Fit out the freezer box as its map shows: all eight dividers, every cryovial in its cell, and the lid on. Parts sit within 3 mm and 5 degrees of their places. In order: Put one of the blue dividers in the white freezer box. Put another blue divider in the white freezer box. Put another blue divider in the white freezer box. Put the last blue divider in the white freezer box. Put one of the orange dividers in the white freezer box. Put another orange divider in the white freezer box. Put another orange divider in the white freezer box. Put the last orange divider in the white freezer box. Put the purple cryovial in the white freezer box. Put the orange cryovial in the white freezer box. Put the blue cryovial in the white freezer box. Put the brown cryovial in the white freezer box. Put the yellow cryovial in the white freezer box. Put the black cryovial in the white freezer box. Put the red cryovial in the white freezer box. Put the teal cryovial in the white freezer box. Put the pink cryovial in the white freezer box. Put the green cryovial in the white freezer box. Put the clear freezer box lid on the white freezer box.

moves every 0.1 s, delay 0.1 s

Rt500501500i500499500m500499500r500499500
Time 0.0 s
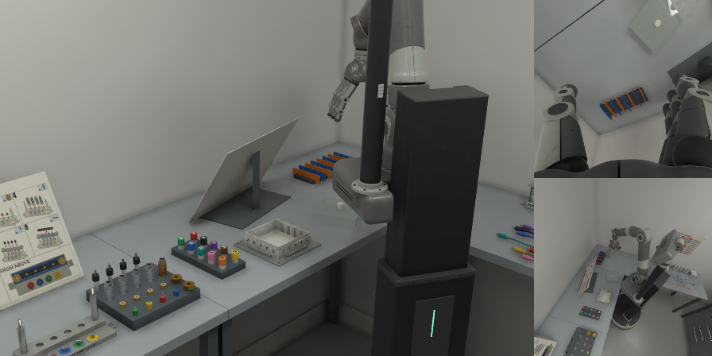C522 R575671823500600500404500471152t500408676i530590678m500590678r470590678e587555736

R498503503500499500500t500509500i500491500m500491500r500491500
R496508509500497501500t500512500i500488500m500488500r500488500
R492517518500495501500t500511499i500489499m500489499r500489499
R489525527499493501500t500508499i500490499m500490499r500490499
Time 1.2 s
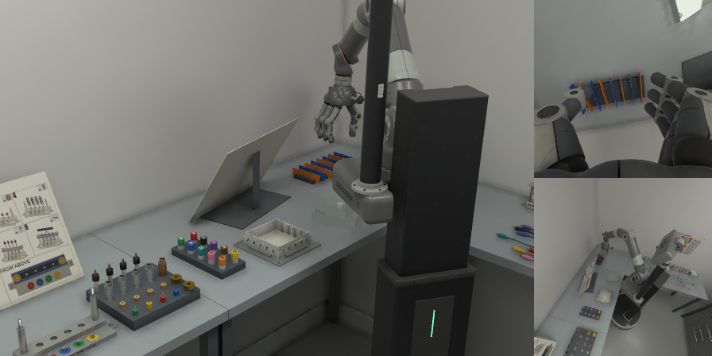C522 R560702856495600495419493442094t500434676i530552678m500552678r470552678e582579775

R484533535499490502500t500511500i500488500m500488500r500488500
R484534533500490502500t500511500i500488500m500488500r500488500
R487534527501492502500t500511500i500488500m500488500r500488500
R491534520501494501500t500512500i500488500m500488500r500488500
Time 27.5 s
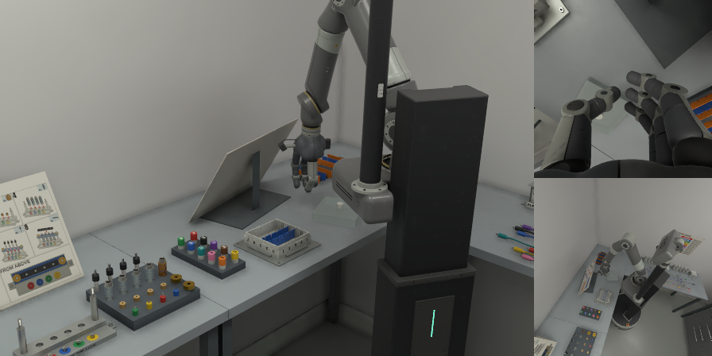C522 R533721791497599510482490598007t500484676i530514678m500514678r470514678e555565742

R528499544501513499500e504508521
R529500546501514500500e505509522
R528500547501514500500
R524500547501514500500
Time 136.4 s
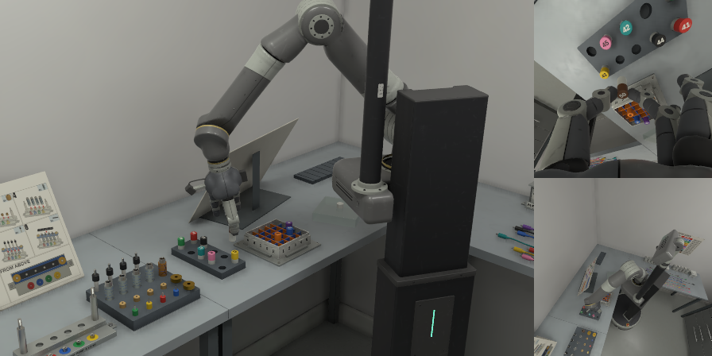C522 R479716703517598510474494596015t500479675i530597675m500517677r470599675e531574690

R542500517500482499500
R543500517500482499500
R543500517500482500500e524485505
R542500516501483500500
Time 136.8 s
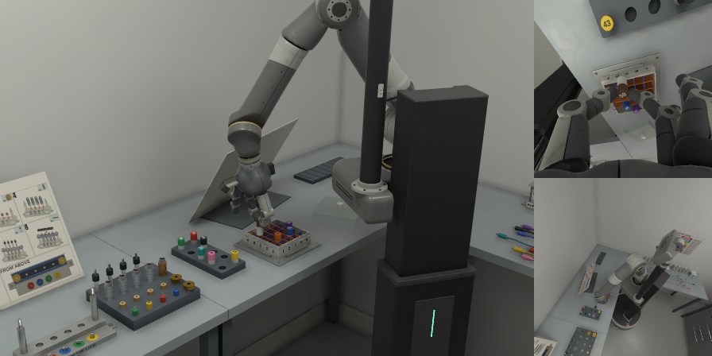C522 R498716711514598514448495585015t500479675i530595676m500517677r470599675e542565695

R538503514501485499500
R532506513500487499500
R520508509500491499500
R510509504
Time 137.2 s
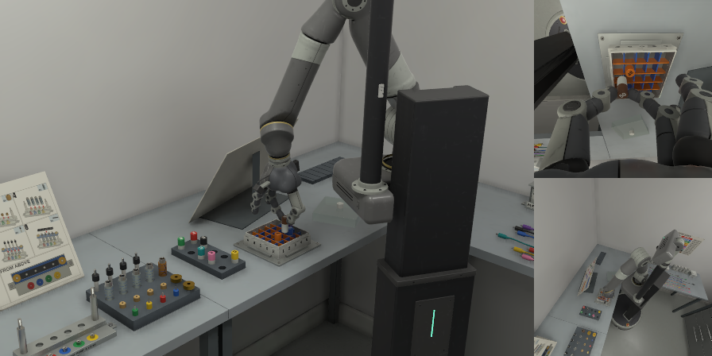C522 R514717717510598517429495570015t500479675i530595676m500517677r470599675e550561697

R503507501500499499500
R500504500
hold
hold
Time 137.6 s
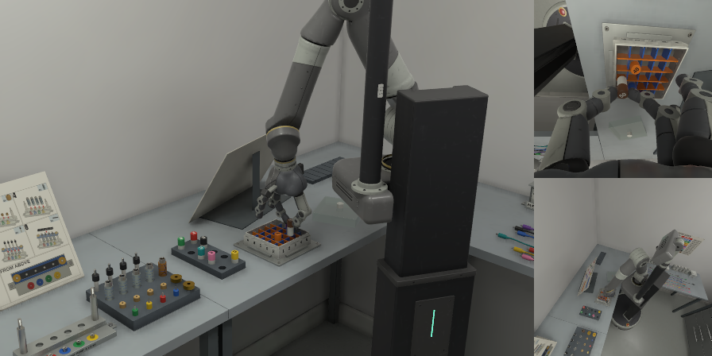C522 R517720718510598518426495567015t500479675i530595676m500517677r470599675e548562697

hold
R500506500501500500500
R501512500
R500515500
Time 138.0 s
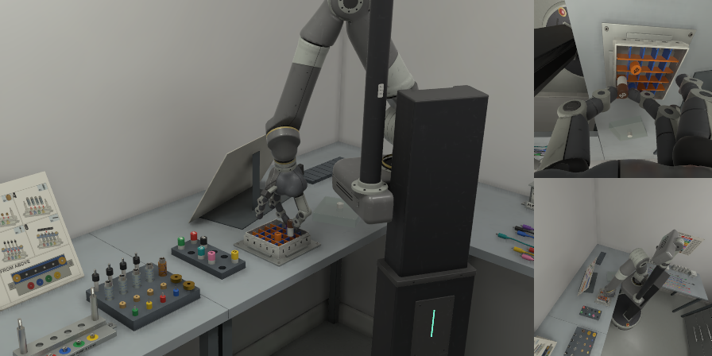C522 R517721718510598518426495567015t500479675i530595676m500517677r470599675e547562696

R500515500500500501500
R500514500
R501512500
R500509500
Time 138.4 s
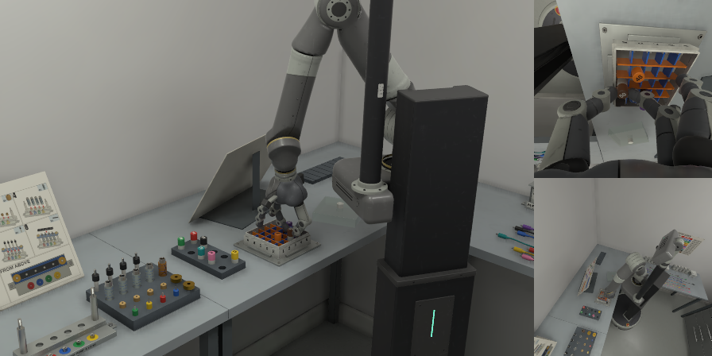C522 R517728718510598519426494567015t500479675i530595676m500517677r470599675e540567694

R500506500t500506498m500492497
Rt500502499m500497499
Rt500499500m500501500
Rt500497500m500502500
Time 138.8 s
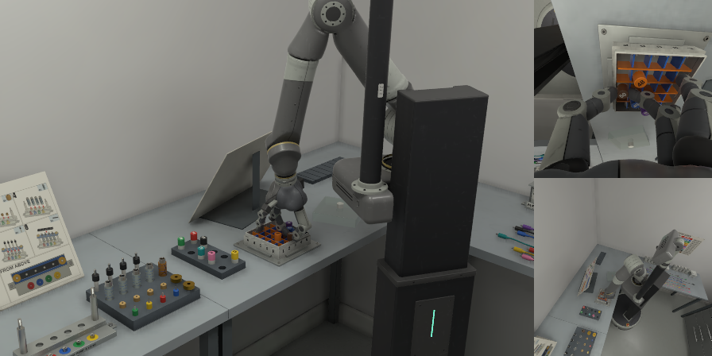C522 R517731718510598519426494567015t500479675i530595676m500518678r470599675e537569694

Rt500497500m500502500
hold
hold
Rt500499500
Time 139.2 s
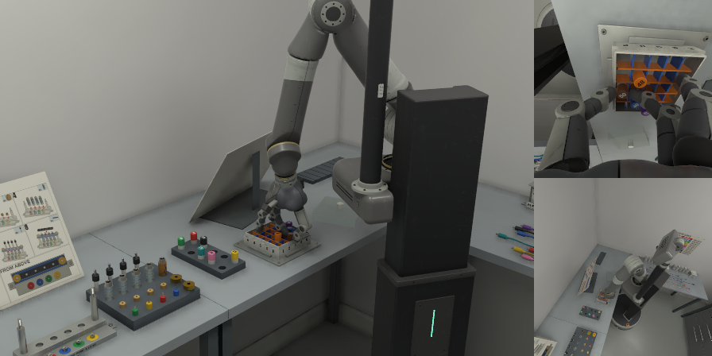C522 R517731718510598519426494567020t500477675i530595676m500520678r470599675e537569694

hold
hold
R500492500
R498484499
R491479494499496501500i500514493m500501500r500512492
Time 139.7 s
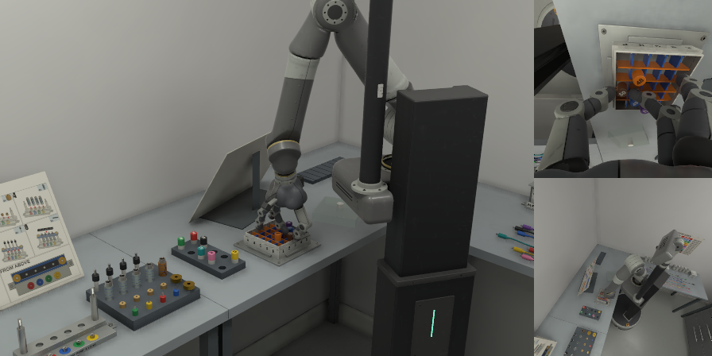C522 R517728718509598519426494567021t500476675i530595676m500520678r470599675e539568694

R482479488498492502500t500498500i500520489m500503500r500518488
R471487481497488502500i500522486r500519487
R463496476495485503500i500515489m500503500r500514489
R459500473494484503500i500511492r500509493
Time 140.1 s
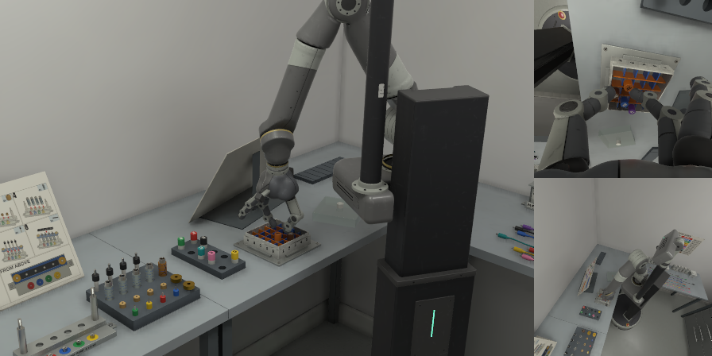C522 R507721711504599516417494556025t500474675i530615664m500523678r470617663e546563696

R460501473494484503500i500507495
R460500474494484503500r500503498
R461501475494484503500
R466504478495486503500
